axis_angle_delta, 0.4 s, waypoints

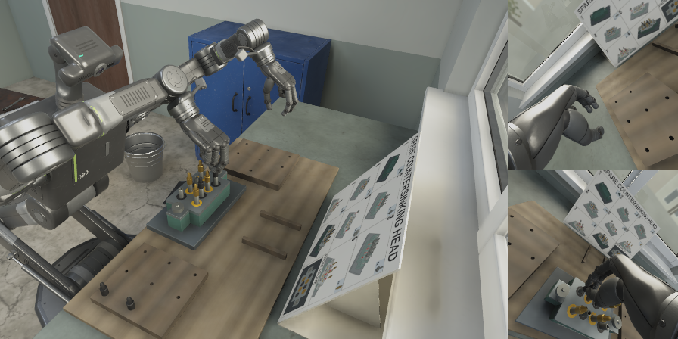R 521 39 128, 5 -3 -100, 100 -4 5, 0, tips 16 38 124, 23 52 125, 6 50 123, -10 41 57, -21 40 52. L 564 346 164, 0 0 -100, -100 4 0, 37, tips 15 -21 124, 24 -72 125, 6 -73 125, -10 -40 66, -21 -39 60. Base. Camera 875 -550 633, -31 74 -60, 91 42 5

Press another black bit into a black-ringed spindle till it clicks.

right position: 0.0 0.0 0.0; gripper: 0.3; thumb: 0.0 -0.3 0.0; index: 0.0 0.3 0.0; middle: 0.0 0.3 0.0; ring: 0.1 0.0 0.1; little: 0.0 -0.1 0.1
left position: 0.0 0.0 0.0; gripper: 3.6; thumb: 0.1 0.0 0.0; index: 0.0 0.0 0.1; middle: -0.1 0.1 0.0; ring: 0.0 0.0 -0.1; little: 0.0 0.0 -0.1
base: 0.0 0.0 0.0
